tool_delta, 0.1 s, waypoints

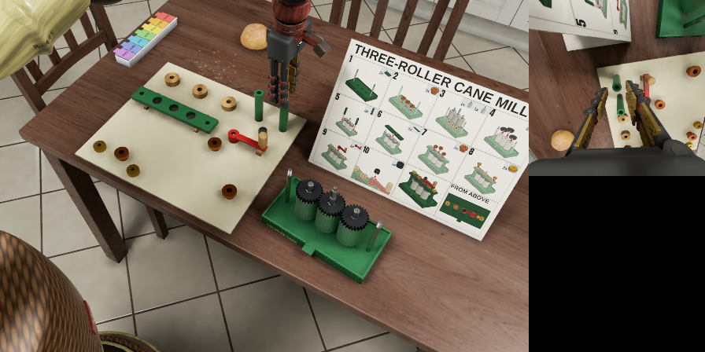R 58 760 771, 0 100 0, -58 0 -82, 37. Camera 898, 1 82 57, 100 -1 0

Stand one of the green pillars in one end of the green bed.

R502500533500499501500
